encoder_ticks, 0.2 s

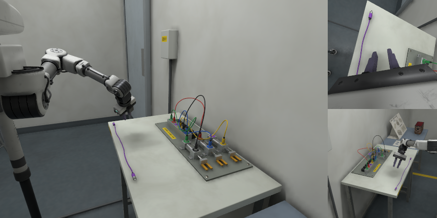R joints -84 109 99 134 -67 -90 7, 608 240 971, 17 56 -81, 81 38 44, 28. Torso joints 676. Base. Camera 431 -699 1335, 37 87 -33, 92 -38 1
1088,3283,3177,3568,1289,1021,2126,28,676,0,0,2048

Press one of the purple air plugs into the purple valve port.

1027,3288,3212,3547,1321,1030,2342,28,676,0,0,2048
